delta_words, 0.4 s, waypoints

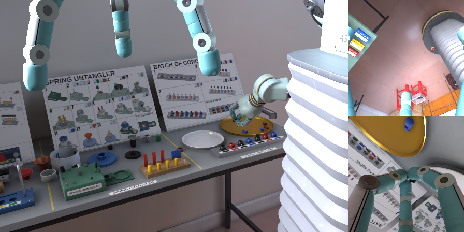R 224 470 1226, -30 67 68, -78 23 -58, 5, tips 0 -7 146, 10 5 147, -11 6 147. L -49 56 316, 0 100 0, -15 0 99, 142, tips 0 82 147, 71 -41 147, -71 -41 147. Base. Camera 553, -2 34 94, 100 5 0

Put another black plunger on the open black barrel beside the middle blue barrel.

R left 1 up 1 near 69 tipaway 34 ccw 25 tipright 28 close 5t500503498i493497496m507498497 L away 1 B500500500
